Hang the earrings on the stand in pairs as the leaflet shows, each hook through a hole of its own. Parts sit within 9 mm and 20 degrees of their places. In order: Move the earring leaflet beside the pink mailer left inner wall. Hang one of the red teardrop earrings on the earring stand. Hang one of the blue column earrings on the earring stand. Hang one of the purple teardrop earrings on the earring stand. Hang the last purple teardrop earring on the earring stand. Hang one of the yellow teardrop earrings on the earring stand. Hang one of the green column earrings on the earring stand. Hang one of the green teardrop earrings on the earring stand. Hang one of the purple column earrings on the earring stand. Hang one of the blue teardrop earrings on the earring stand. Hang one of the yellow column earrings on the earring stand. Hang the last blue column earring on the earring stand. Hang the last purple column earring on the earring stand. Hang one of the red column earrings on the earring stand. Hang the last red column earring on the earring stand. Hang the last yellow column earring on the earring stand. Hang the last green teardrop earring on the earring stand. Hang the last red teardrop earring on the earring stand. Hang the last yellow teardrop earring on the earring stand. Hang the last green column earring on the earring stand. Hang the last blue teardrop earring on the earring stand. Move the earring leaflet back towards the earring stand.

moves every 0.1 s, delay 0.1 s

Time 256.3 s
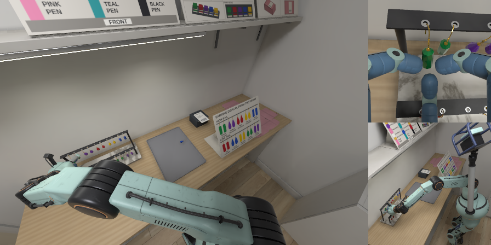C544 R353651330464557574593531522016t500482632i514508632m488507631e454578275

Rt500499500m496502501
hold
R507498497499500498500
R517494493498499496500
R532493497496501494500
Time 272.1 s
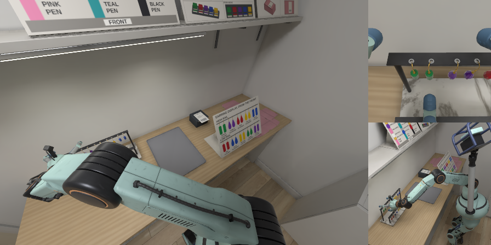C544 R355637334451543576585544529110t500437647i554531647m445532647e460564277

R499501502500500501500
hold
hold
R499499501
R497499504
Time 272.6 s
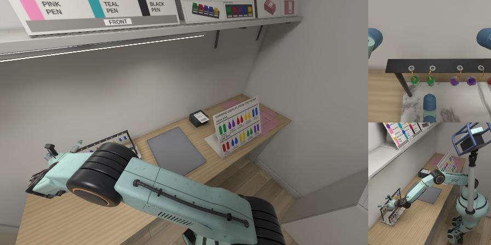C544 R354637336451543576584545529110t500437647i554531647m445532647e459565278

R494500509
R492500513
R492500514
R495500512
R504500497
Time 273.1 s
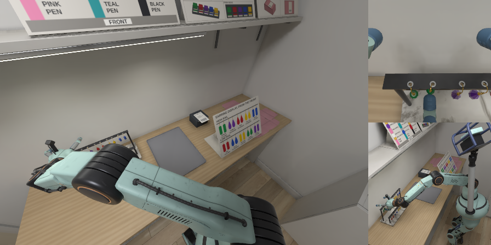C544 R351637342451543576584545529110t500437647i554531647m445532647e458570281

R514500483
R525499490
R531500507
R533500518
R532500521
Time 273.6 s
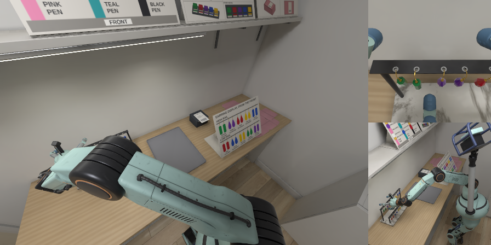C544 R362637341451543576584545529110t500437647i554531647m445532647e464558282

R531500523
R527501523
R512501520
R497500517
R489500514
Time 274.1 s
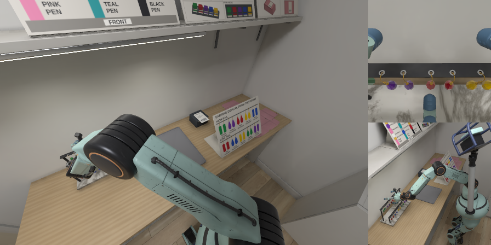C544 R374637352451543576584545529110t500437647i554531647m445532647e468554288

R490500509
R502500495
R513499482
R511499484
hold
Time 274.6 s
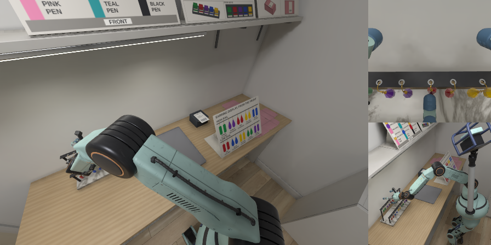C544 R374637352451543576584545529110t500437647i554531647m445532647e469553287

hold
R500500501
hold
hold
hold
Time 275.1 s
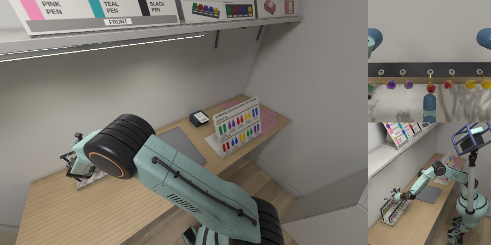C544 R375637350451543576584545529110t500437647i554531647m445532647e469552287

R504499489500499499500
R507499477499497498500
R505507465
R500518457499500500500
R497529457500501501500
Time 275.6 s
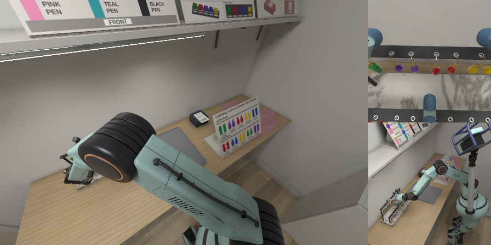C544 R376638341450544574584544531110t500437647i554531647m445532647e470549283

R495533463501502501500
R494531475
R494525486
R494518496
R493511503
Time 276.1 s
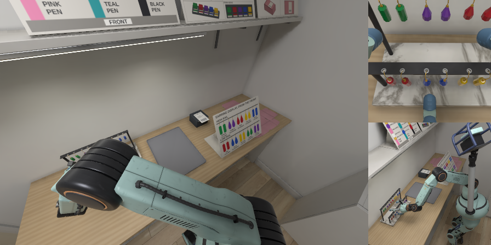C544 R374654324451543576585545529110t500437647i554531647m445532647e461559275

R496506503500500500500
hold
hold
hold
R498501503
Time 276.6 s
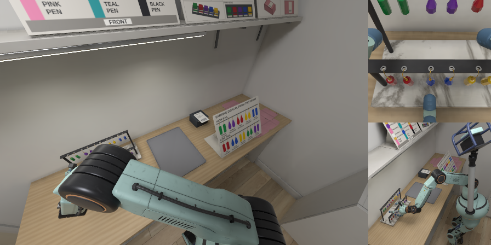C544 R372657325451543576585545529110t500437647i554531647m445532647e460563275

R497502505
R494501509
R491500514
R492500515
R495500511
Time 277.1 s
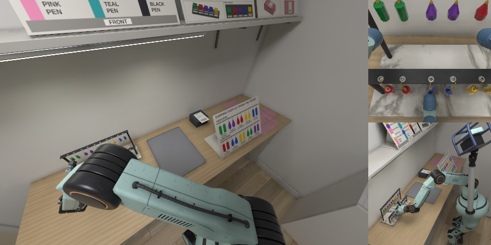C544 R370657329451543576585545529110t500437647i554531647m445532647e459565277

R504500496
R509500480
R495499474
R477500478
R477501494
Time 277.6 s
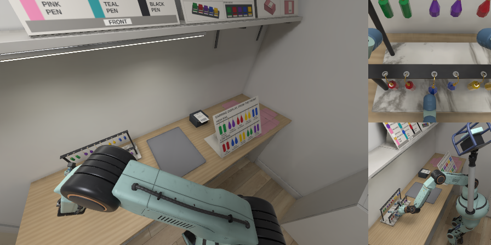C544 R369657325451543576584545529110t500437647i554531647m445532647e458565275

R486500508
R492499515
R495500513
R504500497
R510500480
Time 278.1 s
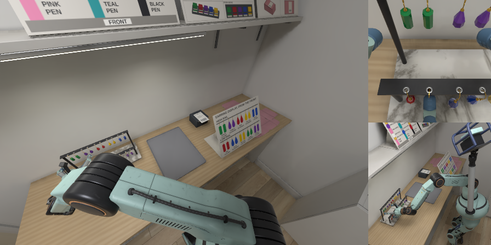C544 R362657327451543576585545529110t500437647i554531647m445532647e457570274

R500499477
R486500483
R483501498
R486500509
R489500513
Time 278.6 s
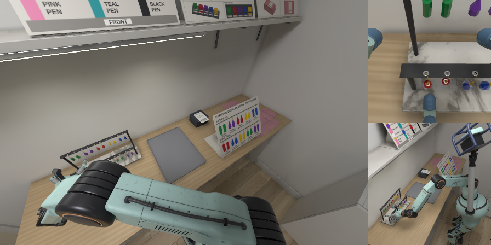C544 R359657320451543576585545529110t500437647i554531647m445532647e455572271

R491499509
R502500495
R512500482
R511500485
R504500494
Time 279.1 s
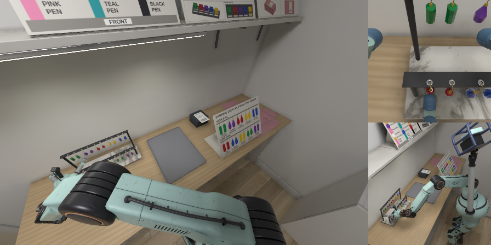C544 R359657319451543576584545529110t500437647i554531647m445532647e455572270

hold
hold
hold
hold
hold
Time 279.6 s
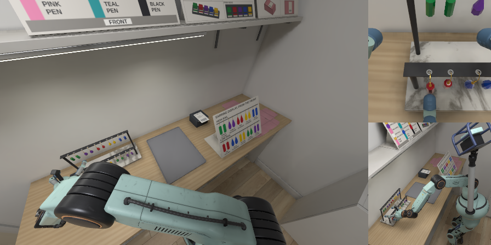C544 R359657318451543576584545529110t500437647i554531647m445532647e455572270

hold
R511496497500500498500
R524491497501500497500
R538488507505502500500
R548488519508504503500
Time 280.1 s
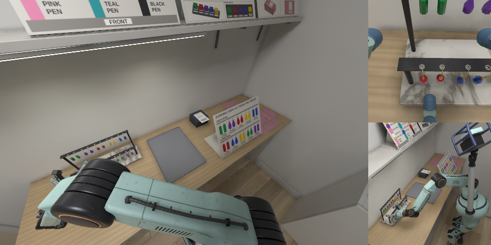C544 R364655317452544576585543530110t500437647i554531647m445532647e457567270

R553488527511503507500
R556487530514501511500
R555487528512498511500
R551487524509496509500
R542489519505497506500
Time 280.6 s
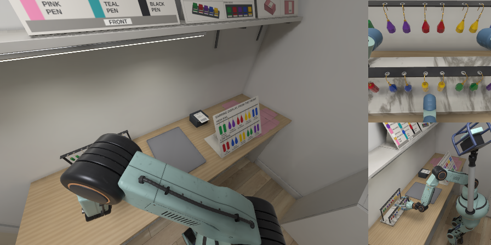C544 R396647332447519583578549538110t500437647i554531647m445532647e466554281

R532491514
R523494510501501500500
R515496506501502499500
R508498503
hold
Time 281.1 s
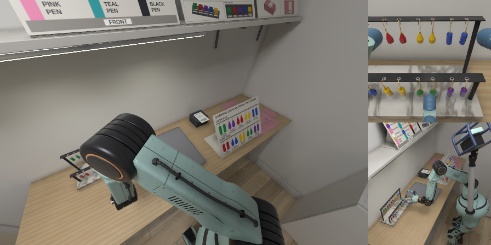C544 R410643338446515583577550541110t500437647i554531647m445532647e470550285

hold
hold
R500500500
hold
hold
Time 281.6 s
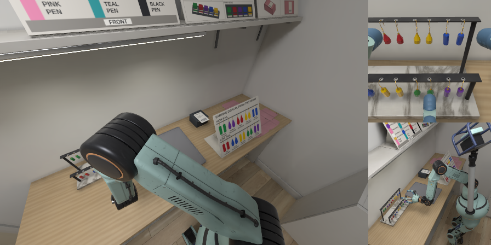C544 R410643338446515583577550541110t500437647i554531647m445532647e470550285

R491494508500501501500
R481488516499501502500
R472485524494500496500
R467483530489499490500
R471488528489498491500
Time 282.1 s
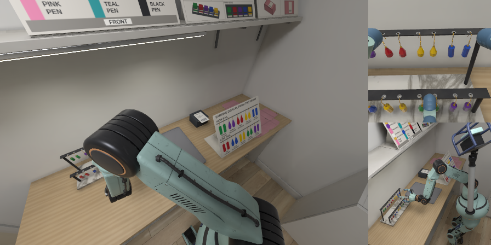C544 R402639345448518583578550538110t500437647i554531647m445532647e472548287

R476495524492498494500
R483501519
R490504513499501501500
R495502507
hold
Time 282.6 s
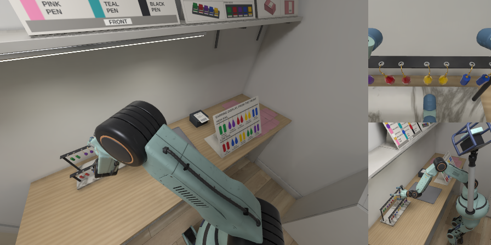C544 R391637356449532580582547533110t500437647i554531647m445532647e475547291

R500500500
hold
R499500501
R495500507
R490501514
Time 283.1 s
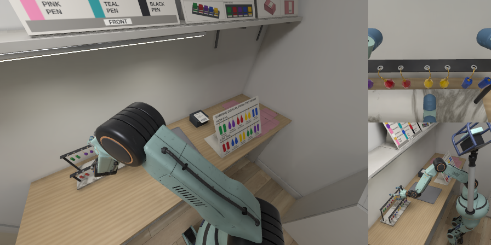C544 R389637358449532580581548533110t500437647i554531647m445532647e474549292

R488501515
R490500510
R502499495
R515500483
R522499491
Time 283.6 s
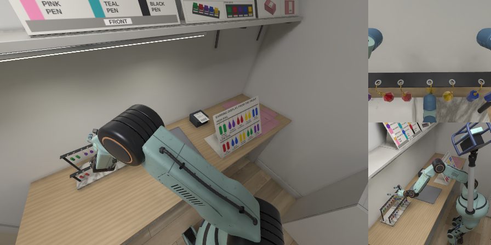C544 R388637360449532580581548533110t500437647i554531647m445532647e473551293

R521500507
R510500516
R497501516
R490501514
R490500509
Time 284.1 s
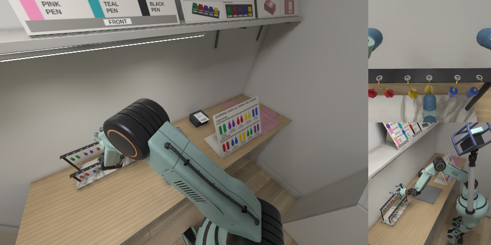C544 R392637365449532580581548533110t500437647i554531647m445532647e476549295

R501499494
R515500483
R525499494
R527500511
R514500518
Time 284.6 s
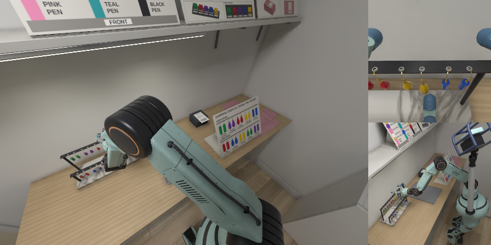C544 R400637364449532580581548533110t500437647i554531647m445532647e479545296

R498501517
R492501515
R495500512
R505499497
R512500481
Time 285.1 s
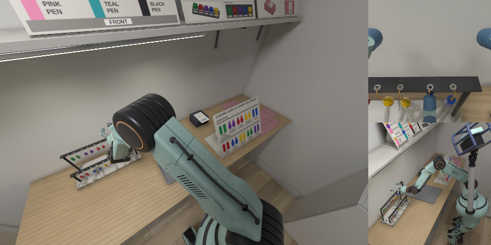C544 R400637370449532580582548533110t500437647i554531647m445532647e479546298

R509499483
R503500494
hold
hold
hold
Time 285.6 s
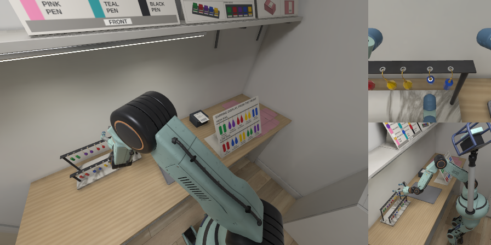C544 R402637366449532580581548533110t500437647i554531647m445532647e480545296

hold
hold
R507498491500499498500
R516498481499498497500
R526504473497498497500
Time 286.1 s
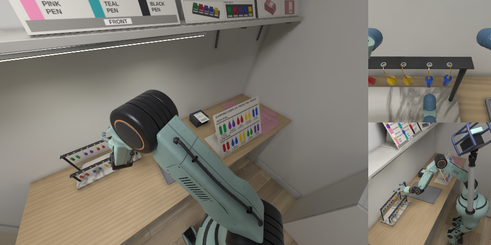C544 R404636363449533579582546534110t500437647i554531647m445532647e481543295

R531514471496498497500
R529527477495499497500
R522537485495501498500
R512537495496502498500
R503529503
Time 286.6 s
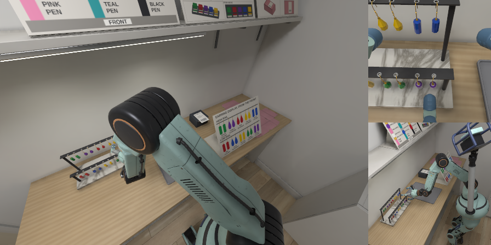C544 R418651351450542576584545531110t500437647i554531647m445532647e480543294

R498519508499501500500
R496512509
R497505505500501500500
hold
R500500500
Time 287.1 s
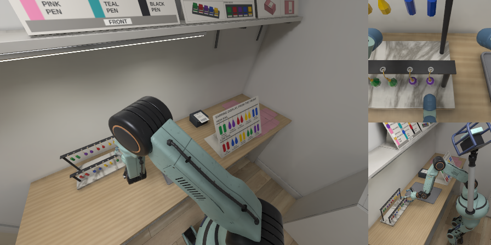C544 R417657354451542576584545529110t500437647i554531647m445532647e477548297

hold
hold
R499501501
R497502503
R494501509
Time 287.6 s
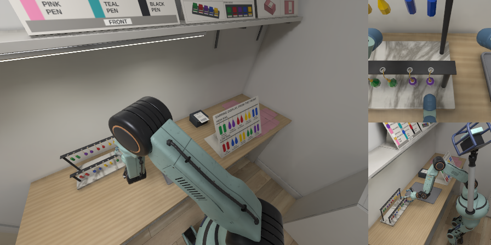C544 R417657354451543576584545529110t500437647i554531647m445532647e477548297

R492500513
R492500515
R495500512
R504500496
R510500480
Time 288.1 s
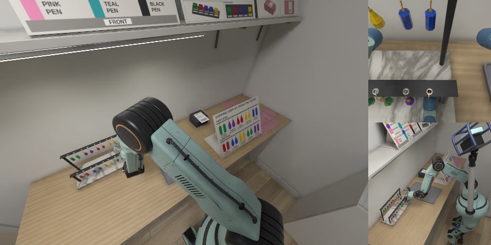C544 R414657360451543576584545529110t500437647i554531647m445532647e477550300

R499500474
R484500477
R475500481
R473500482
R472500484
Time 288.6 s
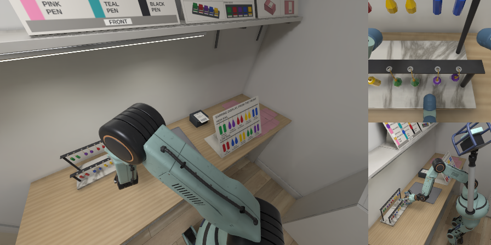C544 R407657347451542576584545529110t500437647i554531647m445532647e472551291

R472500488
R479500499
R487500509
R489499513
R490499509
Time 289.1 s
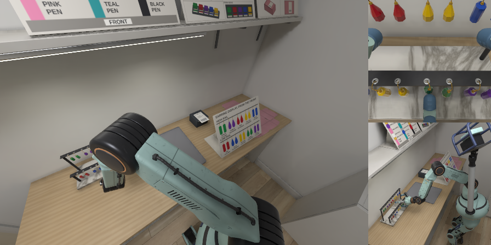C544 R397657347451542576584545529110t500437647i554531647m445532647e469554290

R501500494
R513500482
R512500485
R504500495
hold
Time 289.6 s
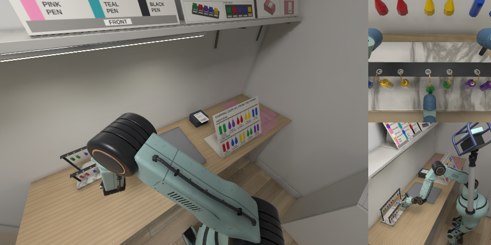C544 R399657343451542576584545530110t500437647i554531647m445532647e469553288

hold
hold
hold
hold
R502494492500499500500
